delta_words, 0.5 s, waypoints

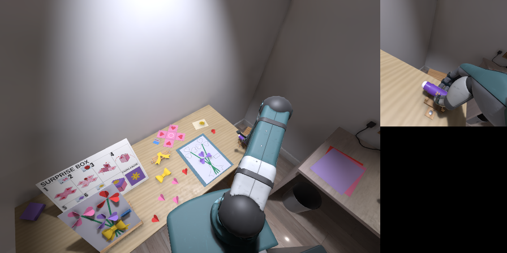R 380 907 617, -21 93 29, 80 0 59, 19, tips 17 30 124, 21 63 125, 4 64 125. Base. Camera 962, 0 78 63, 100 0 0

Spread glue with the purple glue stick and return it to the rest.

R right 2 down 28 near 2 tipaway 0 close 15t502517495i499490497m500494497 B500500500
